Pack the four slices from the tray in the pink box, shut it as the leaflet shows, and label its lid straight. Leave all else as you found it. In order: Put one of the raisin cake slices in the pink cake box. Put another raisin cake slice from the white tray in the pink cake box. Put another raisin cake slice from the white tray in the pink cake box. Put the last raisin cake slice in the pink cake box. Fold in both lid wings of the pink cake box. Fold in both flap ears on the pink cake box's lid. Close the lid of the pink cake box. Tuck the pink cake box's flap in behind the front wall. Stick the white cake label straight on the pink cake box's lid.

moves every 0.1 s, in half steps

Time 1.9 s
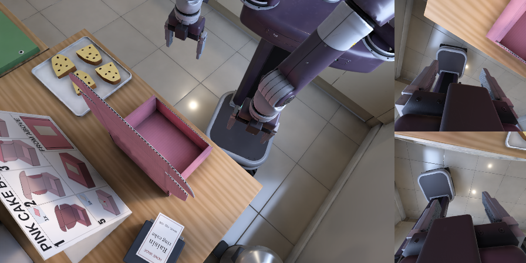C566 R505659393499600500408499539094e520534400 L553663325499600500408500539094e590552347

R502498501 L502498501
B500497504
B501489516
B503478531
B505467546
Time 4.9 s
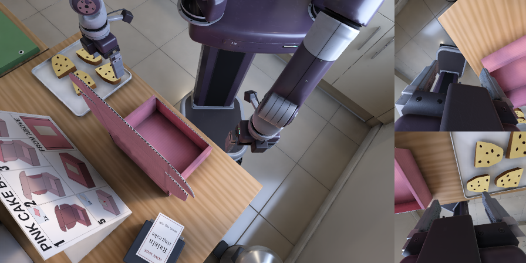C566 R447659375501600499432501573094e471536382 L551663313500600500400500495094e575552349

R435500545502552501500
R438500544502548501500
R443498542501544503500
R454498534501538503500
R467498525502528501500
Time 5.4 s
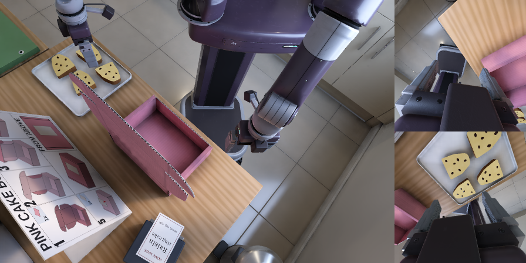C566 R433659385500600499463501593094e464540390 L551663313500600500400500495094e575552349

R483498514502514501500
hold
hold
hold
hold
hold
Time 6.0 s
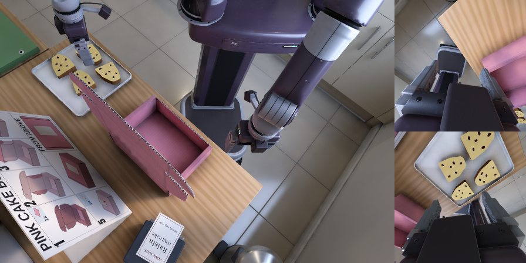C566 R430659386500600500469500595094e463540391 L551663313500600500400500495094e575552349

R504496502
hold
hold
hold
R489504504500512500495
R477512507500526500490
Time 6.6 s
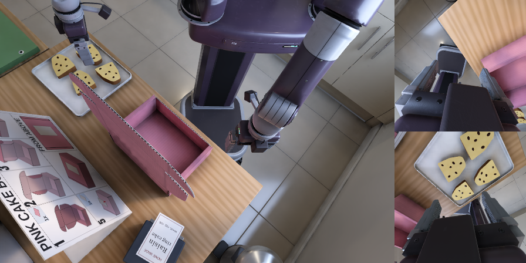C566 R430660386500600500472500596089e462541391 L551663313500600500400500495094e575552349

R467520509500538500500
R460524510500546500500
R455526512500552500500
R453526512501554503500
R452528513501554503500
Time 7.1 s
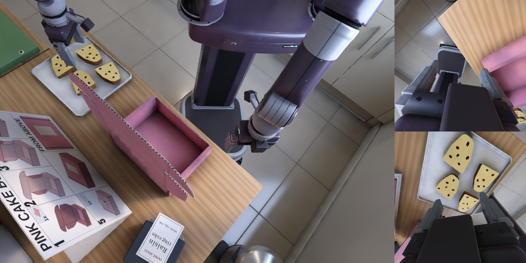C566 R418667389501600500515500599084e454549392 L551663313500600500400500495094e575552349

R452528513501554503500
R452528513499554502500
R453528512500552500500
R453526512502550501500
R457524511501548503500
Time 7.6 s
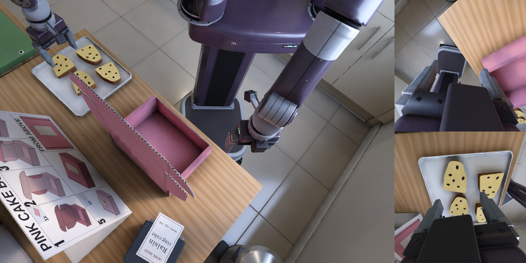C566 R405675392501600500561499579084e446561394 L551663313500600500400500495094e575552349

R465518508501540503500
R475514506499528502500
R488506503499514502500
hold
hold
